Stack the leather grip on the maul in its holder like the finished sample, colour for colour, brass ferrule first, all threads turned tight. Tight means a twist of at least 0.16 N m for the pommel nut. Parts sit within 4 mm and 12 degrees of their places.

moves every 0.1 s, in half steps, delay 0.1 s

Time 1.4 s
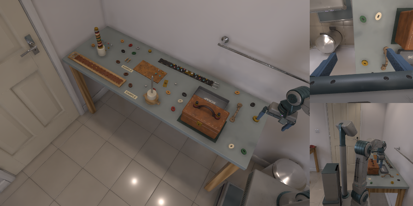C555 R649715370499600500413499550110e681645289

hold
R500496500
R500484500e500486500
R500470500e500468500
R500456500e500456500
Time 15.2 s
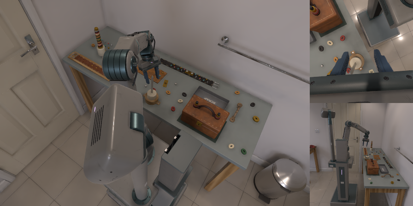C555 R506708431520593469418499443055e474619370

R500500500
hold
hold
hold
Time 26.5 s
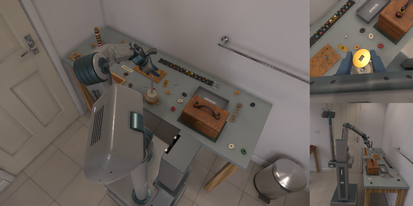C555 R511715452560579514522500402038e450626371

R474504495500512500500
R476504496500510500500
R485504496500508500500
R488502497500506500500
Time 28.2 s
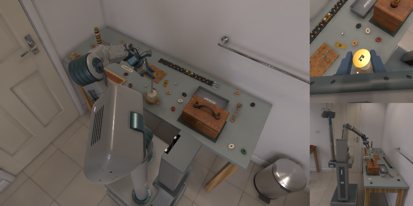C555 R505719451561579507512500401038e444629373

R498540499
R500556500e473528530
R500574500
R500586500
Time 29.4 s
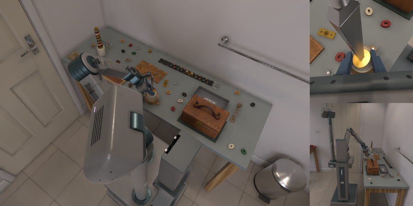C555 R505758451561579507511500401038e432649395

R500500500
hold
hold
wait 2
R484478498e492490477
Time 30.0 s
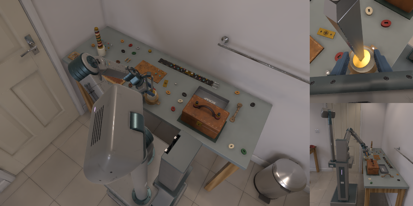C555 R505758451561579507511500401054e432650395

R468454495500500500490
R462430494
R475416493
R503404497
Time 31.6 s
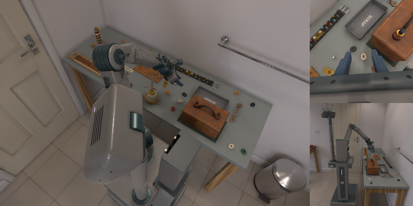C555 R548729446560579512519500402044e462628388

R609534494500496500500
R609534494500494500500
R610534492500494500500
R610534492500494500500
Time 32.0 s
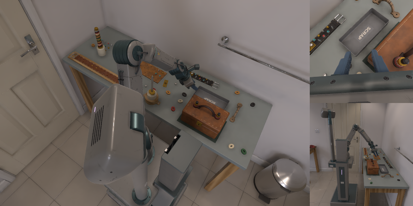C555 R571736445560579513522500403044e478632399

R610534492
R610534492502496501500
R609534494500494500500
R610534492500494500500
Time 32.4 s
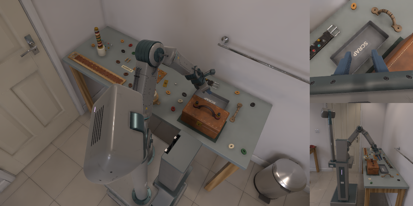C555 R594743444559579516525500403044e499636404

R610534492500496500500
R609534494502496501500
R609534494500494500500
R610534492500494500500
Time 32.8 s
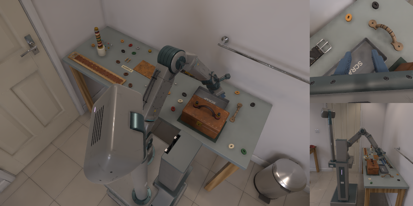C555 R617750442559579518529500404044e521643404

R609536494
R609536494502496501500
R609536496500494500500e594566467
R609534494500494500500
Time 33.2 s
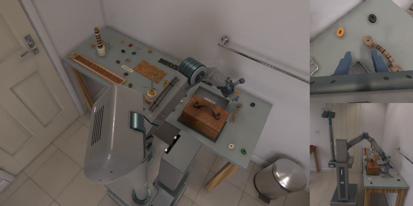C555 R640757441558579519532500405044e543654398

R606536498500494500500
R602534497501494498500
R592530496
R568522500500496500500
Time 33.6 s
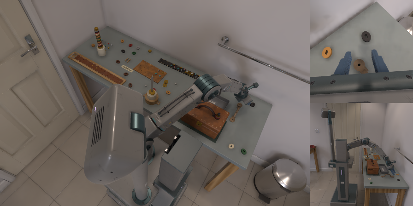C555 R662764439558579521535500406044e561670390

R544514499
R521506499
R506502502
hold
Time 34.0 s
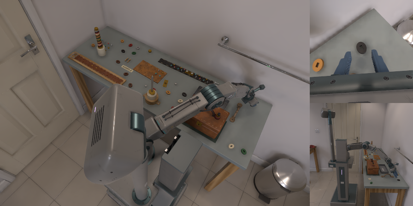C555 R670766438557579522536500407044e568682386

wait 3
R498500501
R497500503
hold
hold
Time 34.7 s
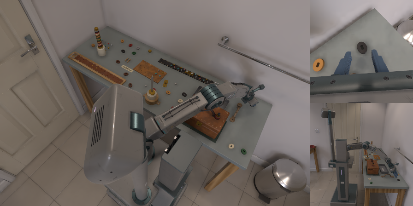C555 R670767439557579522536500407044e568682386

hold
R515516506
R532534511
R539548515
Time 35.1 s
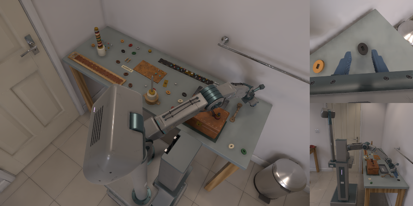C555 R672768440557579522536500407044e568684386

R536542514
R523534508
R514526504
R506514502
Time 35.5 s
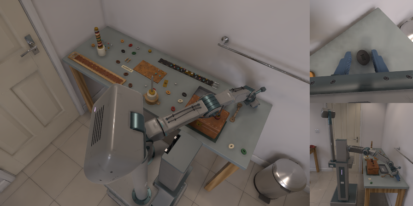C555 R678776442557579522536500407044e571703388

hold
R504512501498500499478
hold
hold
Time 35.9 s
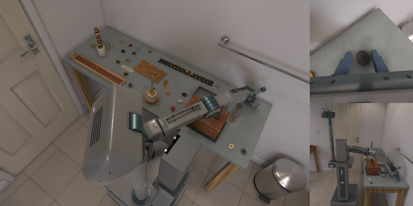C555 R678776442557579523537501407031e572704387

R503512495
hold
R499512496498502499492
hold
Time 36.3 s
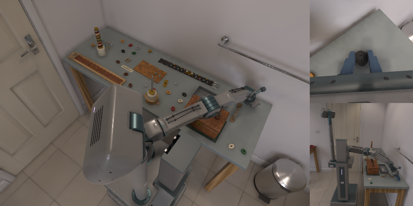C555 R678776442558578523537501407027e571705388

hold
R493488494498500501490
R484462491
R462436494500506500500
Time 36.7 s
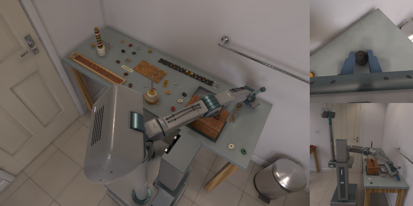C555 R678775441558579522536500407027e571702387

R439432496500512500500
R415438500500518500500
R403446499500522500500
R395452498500524500500
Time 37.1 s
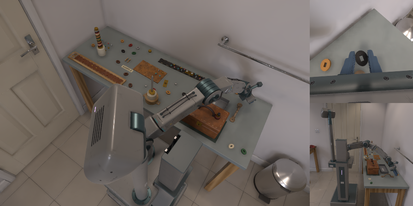C555 R664763441560578518528500404027e564679391

R393458498499524502500
R391462497499526502500
R391462497500526500500
R390464499498526499500
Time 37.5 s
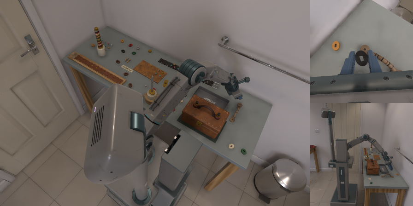C555 R642754441561579508511501401027e544660402

R390466499498526499500
R388466501500526500500e391464537
R387464503500526500500
R387464503500526500500
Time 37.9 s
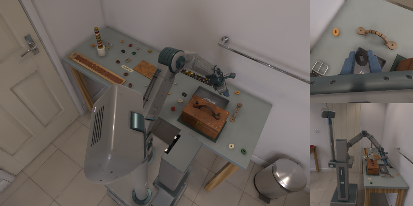C555 R619747441562579497494501400027e522650410

R390468501498524499500
R388468501498524499500
R387466503500524500500
R387466503500526500500
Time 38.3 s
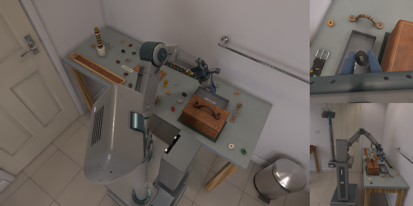C555 R597741442560578486477501403027e502644412

R387466503499526502500
R385468504498526501500
R385468502498524499500
R385468504500524500500
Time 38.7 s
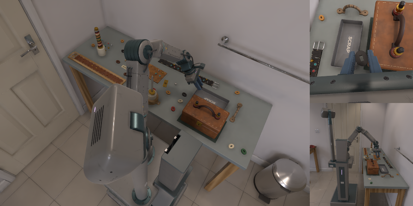C555 R574734442556579476460500408027e487638408

R387466505500524500500
R387466505500526500500
R385468504500526500500
R385468504499524502500
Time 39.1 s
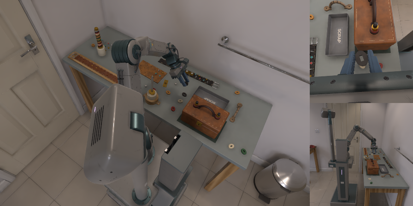C555 R551727443552579467445501417027e476635403

R385466504499524502500e456496480
R385466504498524499500e457498482
R385468504498524499500e461498483
R391470504500524500500
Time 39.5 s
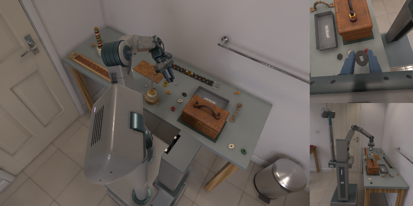C555 R527720443546579458432501427027e467633398

R401472504499522502500
R424478504499516502500
R451486503500510500500
R477494500
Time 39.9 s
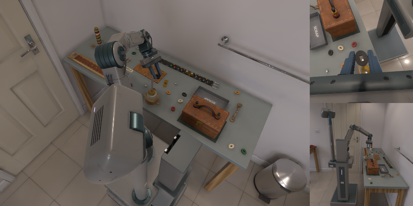C555 R510715444539579453423500437027e462632395

hold
hold
hold
hold
hold
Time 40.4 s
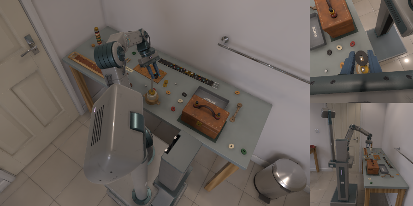C555 R508715444539579452422501438027e461632395

R502500501
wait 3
R491504510
R482508520500498500500
R481508524
R485506519500498500500
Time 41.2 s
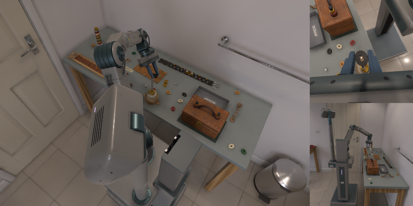C555 R506715446539579452422501437027e460634396

R491504512
R494502507
R497504503
R500508500
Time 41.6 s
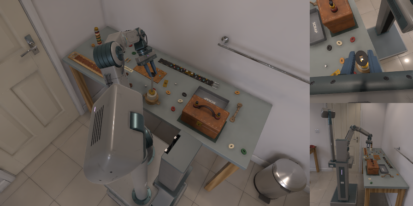C555 R504716449539579453423500437027e459635398

R500512500
R500512500
R500508500
hold
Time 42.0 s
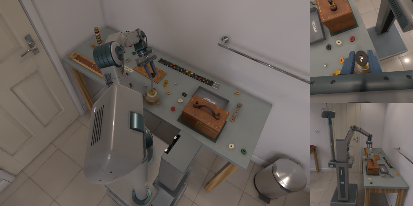C555 R504718449539579453423500437027e459636399

hold
hold
R500510500
R500520500
R500538500
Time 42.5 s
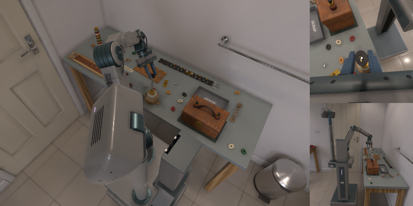C555 R504720449539579453423500437027e458636399

R500552500
R500570500500498500500
R500580500
R500586500e482540535
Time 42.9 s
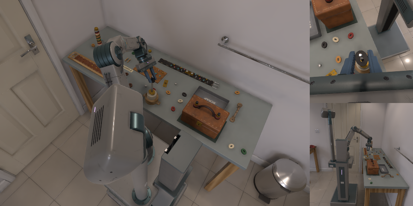C555 R504732449540579453423500436027e457640403

R500586500
R500582500
R500572500
R502552501
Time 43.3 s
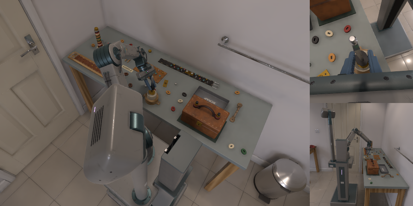C555 R504749449540579452423500436027e454649411

R500532500
R500514500
R500504500500500500516
hold
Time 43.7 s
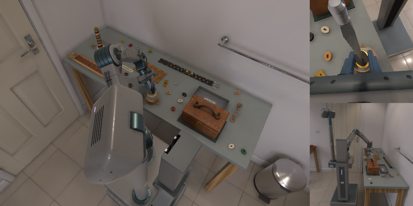C555 R504755449539579453423500436027e453653414

hold
hold
R498496501
R491480512
R481462526500502500500
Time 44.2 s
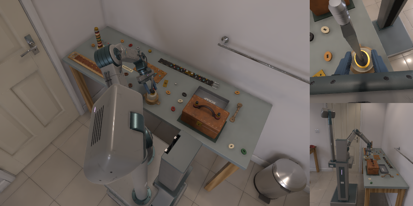C555 R504755449539579452423500436043e453653414

R478462544500508500500
R481476555500516500500
R494512559500526500500
R508540554500534500500
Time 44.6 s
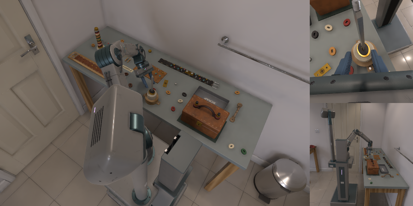C555 R500748457537579451420500441043e454654415

R515558552500538500500
R514560554500538500500
R514558549500534500500
R511552544502530501500
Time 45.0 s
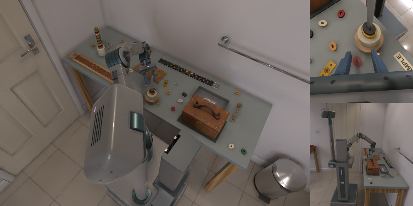C555 R502758468523578442407500463043e462670428

R508538533502524501500
R504524522502516501500
R504510509
R501502502500502500500
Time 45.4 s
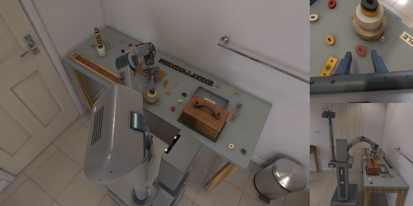C555 R504766475512579439402500480043e471682435

hold
hold
R504518486500500500503
R508536471e485500496
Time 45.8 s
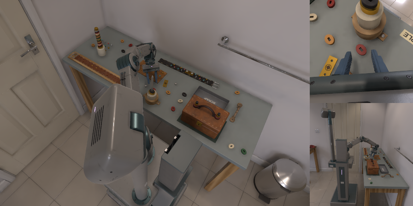C555 R504767476512579439402500481043e471683435

R509544465
R508542469
R506534479
R503526488
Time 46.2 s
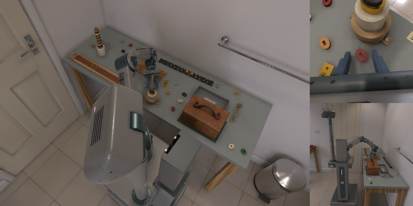C555 R506775470512579439402500481046e469684435

R501514496
hold
R500502500
R500502500501500498478
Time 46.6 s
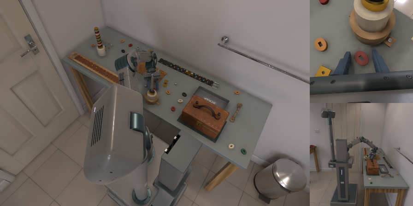C555 R506778468512579439402500481046e469685435

hold
hold
hold
hold
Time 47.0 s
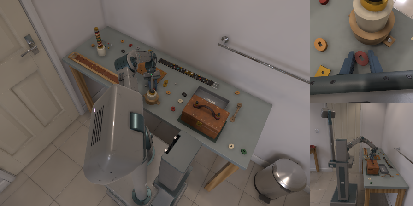C555 R506778468512579439402500481029e468685435

R502502501502500501493
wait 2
R500502500
R499488504500500500490
R497464510
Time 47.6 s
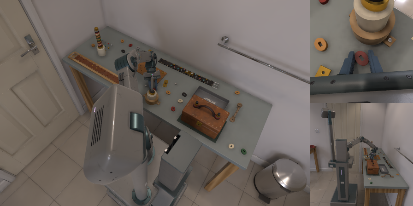C555 R506778468512579440402500481029e469684435

R498432508
R498412499500498500500
R499398489
R498390479498496499500
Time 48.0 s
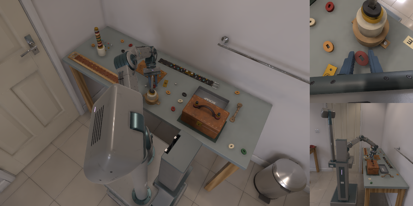C555 R506766469512579440402500480029e468677433

R499384473498496499500e482424458
R498384470498496499500
R500386471500496500500
R500386471500496500500
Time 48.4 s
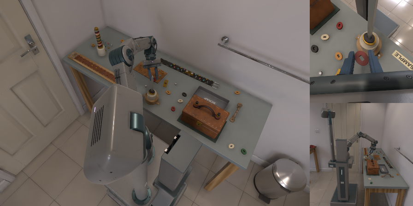C555 R505743464514579440403500477029e466661425

R502386469498496499500
R501388467498496499500
R500414452498494499500
R501456426500490500500
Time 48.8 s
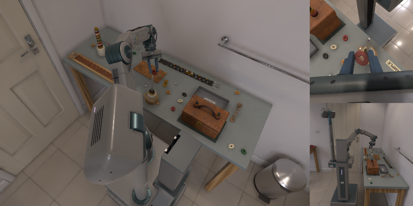C555 R506720458516579441403500474029e466647414

R501492421499488502500
R500504438499490502500
R501506465
R500504485
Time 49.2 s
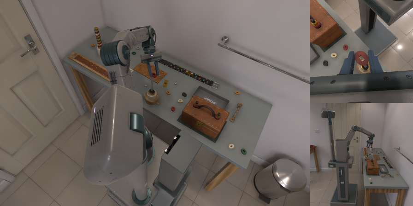C555 R506714444520579442405500467029e465636401

hold
hold
R494504513501496498500
R491506527501494498500
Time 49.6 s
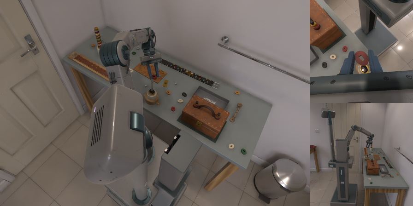C555 R506715442520579442406500467029e465635400

R488506530498494499500e486520521
R491506525500496500500
R496504515500496500500
R497504510
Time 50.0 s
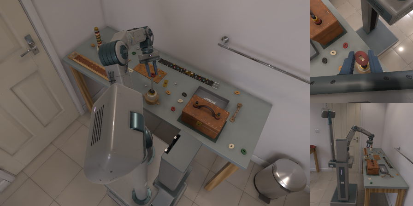C555 R504716447523579443407500463029e462638403

R499506504
R499510502
R500512500
R500512500
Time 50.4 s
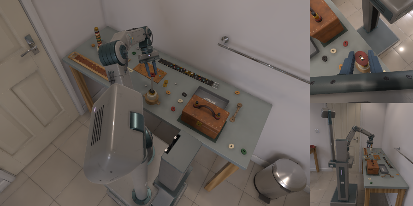C555 R503717449523579443407500462029e462639404

hold
hold
hold
R500508500
